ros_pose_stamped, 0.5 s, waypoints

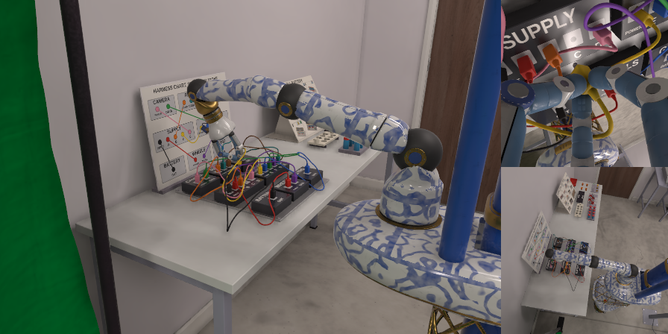R 625 -69 934, -34 -32 -88, -61 -64 47, 6, tips 0 -7 143, 13 5 146, -12 4 146. Base. Camera -92 1018 1375, 49 -80 -34, -85 -52 0
pose: {position: {x: 0.6251, y: -0.0691, z: 0.9341}, orientation: {x: 0.899, y: -0.365, z: -0.101, w: 0.221}}
gripper: {position: 0.0063}
thumb: {thumb_x: 0.0000, thumb_y: -0.0069, thumb_z: 0.1433}
index: {index_x: 0.0129, index_y: 0.0051, index_z: 0.1458}
middle: {middle_x: -0.0121, middle_y: 0.0040, middle_z: 0.1459}
base: {forward: 0.0000, left: 0.0000, turn_left: 0.000}

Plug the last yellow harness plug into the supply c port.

pose: {position: {x: 0.6224, y: -0.0761, z: 0.8819}, orientation: {x: 0.891, y: -0.363, z: -0.105, w: 0.252}}
gripper: {position: 0.0000}
thumb: {thumb_x: 0.0000, thumb_y: 0.0012, thumb_z: 0.1386}
index: {index_x: -0.0095, index_y: -0.0028, index_z: 0.1326}
middle: {middle_x: 0.0114, middle_y: -0.0036, middle_z: 0.1314}
